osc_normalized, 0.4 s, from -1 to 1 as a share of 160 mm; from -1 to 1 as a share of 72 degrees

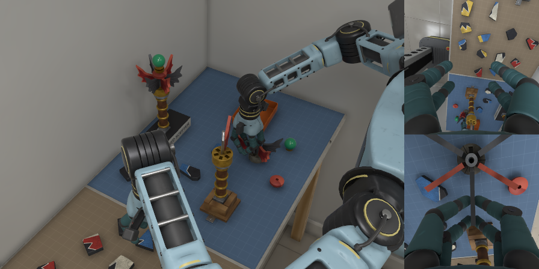R 465 -216 107, 0 0 -100, -99 17 0, 1, tips 19 -7 130, 19 10 130, -19 7 131, -19 -4 131. L 403 329 371, 0 0 -100, 99 15 0, 56, tips 18 36 131, 19 -36 131, -19 -36 131, -19 36 131. Base. Camera 75 723 1107, 37 -63 -68, -87 -50 0

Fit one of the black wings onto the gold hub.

[0.001, 0.020, 0.581, -0.003, 0.002, 0.024, 1.00, 0.000, 0.000, 0.000, 0.000, 0.000, 0.000, 0.000, 0.000, 0.000, 0.000, 0.000, 0.000, 0.000, 0.000, 0.000, 0.000, 0.000, 0.000, 0.00, 0.000, 0.000, 0.000, 0.000, 0.000, 0.000, 0.000, 0.000, 0.000, 0.000, 0.000, 0.000, 0.000, 0.000, 0.000]
